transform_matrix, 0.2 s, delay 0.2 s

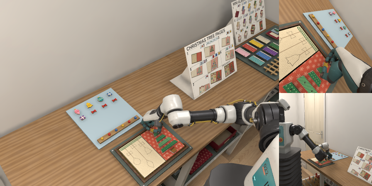R 348 -404 24, -21 9 -97, 89 -39 -22, 9, tips 17 29 107, 18 64 108, 6 44 70, -10 41 60, -22 40 54. Base. Camera 408 341 1008, 2 -71 -71, -99 -12 9
matrix: 0.403 0.892 -0.206 0.348 0.915 -0.394 0.087 -0.404 -0.003 -0.224 -0.975 0.024; gripper: 0.009; thumb: 0.017 0.029 0.107; index: 0.018 0.064 0.108; middle: 0.006 0.044 0.070; ring: -0.010 0.041 0.060; little: -0.022 0.040 0.054
base: 0.000 0.000 0.000

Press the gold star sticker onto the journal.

matrix: 0.403 0.892 -0.205 0.329 0.915 -0.393 0.087 -0.404 -0.003 -0.223 -0.975 0.028; thumb: 0.017 0.030 0.107; middle: 0.006 0.044 0.074; ring: -0.010 0.041 0.064; little: -0.021 0.040 0.058
